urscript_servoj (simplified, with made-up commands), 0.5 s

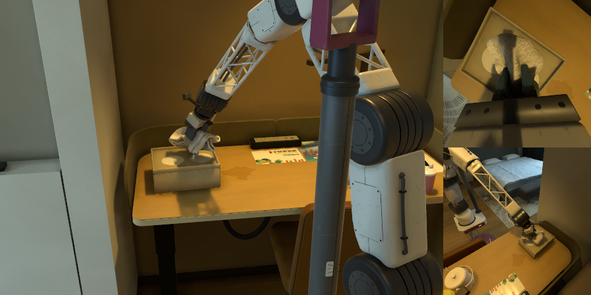R joints -21 12 27 92 35 23 126, 858 376 179, 36 39 -85, 73 -68 0, 18. Camera -740 439 815, 91 -10 -40, -11 -99 -2
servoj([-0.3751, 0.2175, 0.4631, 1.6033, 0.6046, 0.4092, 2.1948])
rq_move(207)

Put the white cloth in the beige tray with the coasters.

servoj([-0.4217, 0.2377, 0.5388, 1.5585, 0.6544, 0.3472, 2.1781])
rq_move(230)
